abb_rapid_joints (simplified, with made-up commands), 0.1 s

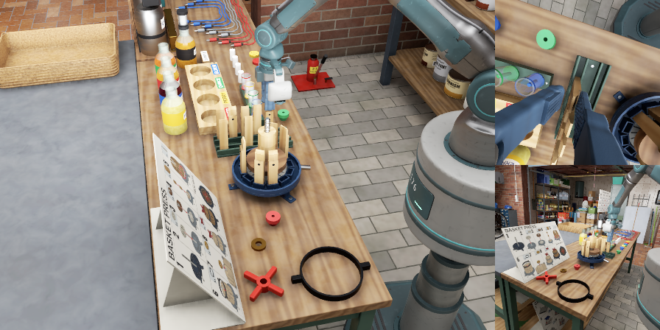R joints 40 52 86 0 42 -47, 511 -409 129, 0 0 -100, -12 99 0, 22. Torso joints 284. Camera 700 940 1034, -7 -76 -65, -100 9 -1
MoveAbsJ [40.5,51.9,85.6,0.3,42.1,-47.3], v10, fine, tool0;
g_MoveTo 21.5;
Set_torso [284.4];

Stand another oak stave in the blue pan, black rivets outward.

MoveAbsJ [40.5,52.7,85.1,0.3,41.9,-47.4], v60, fine, tool0;
g_MoveTo 0.0;
